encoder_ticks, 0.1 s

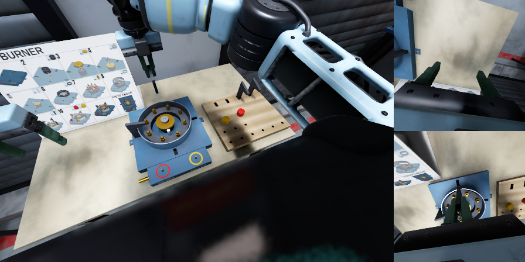R joints 126 2 -88 49 -85 98 47, 624 -31 179, -1 0 -100, 0 -100 0, 10. L joints 124 59 -89 110 95 -95 50, 479 304 136, 0 0 -100, 1 100 0, 87. Torso joints 390. Base. Head -22 58. Camera 184 -25 454, 49 -20 -85, -37 -93 0
3487,2072,1048,2603,1080,3158,2585,10,3464,2719,1030,3295,3132,973,2622,87,390,0,0,2048,1798,2707

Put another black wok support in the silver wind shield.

3440,2067,1030,2611,1058,3109,2592,0,3464,2720,1030,3296,3132,973,2622,87,390,0,0,2048,1799,2707
